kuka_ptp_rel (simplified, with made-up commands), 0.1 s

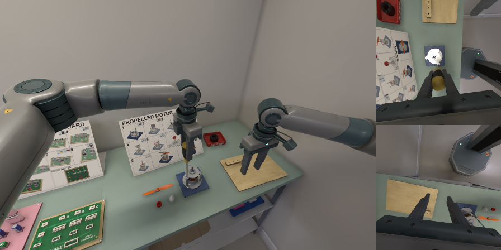R joints 79 66 -75 128 89 -97 52, 467 -343 188, 0 0 -100, -17 99 0, 56. L joints 101 3 -95 90 -79 85 13, 552 -102 234, -1 0 -100, -96 -29 0, 29. Torso joints 775. Base. Camera 143 -21 668, 80 -17 -57, -20 -98 0

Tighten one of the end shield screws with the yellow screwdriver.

L: PTP_REL {A1 0.53, A2 -0.06, A3 -0.76, A4 -0.07, A5 0.60, A6 -0.65, A7 12.18}
L: GRIP(18.7)
